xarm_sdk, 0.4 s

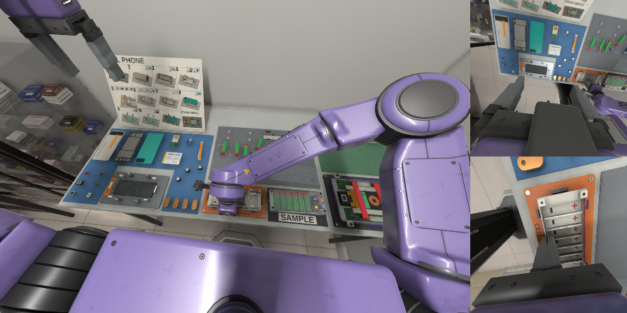R 257 44 835, 0 0 -100, 100 3 0, 1. L 406 346 1199, 0 0 -100, 0 -100 0, 94. Base. Head 7 58. Camera 118 9 1382, 53 7 -85, 12 -99 0
right.set_servo_cartesian([257.1, 43.9, 834.9, 179.9, 0.0, 91.8])
right.set_gripper_position(5)
left.set_servo_cartesian([405.9, 346.5, 1198.9, 180.0, 0.0, 0.0])
left.set_gripper_position(850)
base.move(0.0, 0.0, 0.0)
head.move(7.1, 57.9)

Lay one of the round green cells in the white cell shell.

right.set_servo_cartesian([257.2, 44.1, 833.7, 180.0, 0.0, 91.9])
right.set_gripper_position(691)
left.set_servo_cartesian([406.1, 346.6, 1198.7, 180.0, 0.0, 0.0])
base.move(-0.2, 0.0, 0.0)
